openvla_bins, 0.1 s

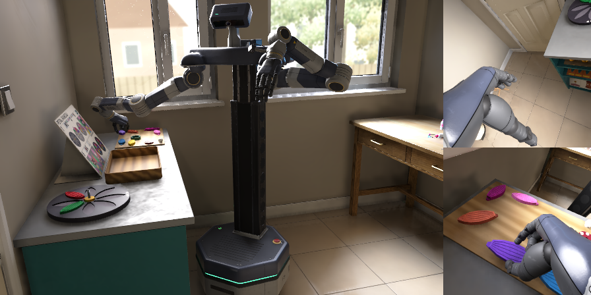R -590 -98 2148, -11 77 63, 94 -12 31, 19, tips 15 22 124, 15 70 125, 7 43 68, -10 40 61, -21 40 55. L 159 -189 1338, 4 96 28, 47 -27 84, 96, tips 15 12 123, 21 -106 124, 4 -106 125, -13 -107 122, -28 -104 102. Base. Camera 547, -4 -96 -28

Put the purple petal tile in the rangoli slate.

132 114 115 127 116 124 12 128 128 128 128 128 128 128 128 128 128 128 128 128 128 128 128 128 128 128 128 128 255 128 128 128 128 128 128 128 128 128 128 128 128 128 128 128 128 128 128
